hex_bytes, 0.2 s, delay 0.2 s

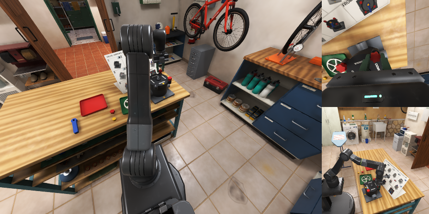R -5 424 764, 0 100 0, 94 0 33, 30. Base. Camera 586, 0 74 67, 100 0 0

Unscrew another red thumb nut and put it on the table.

7FF8008007F3812293FF2800800800
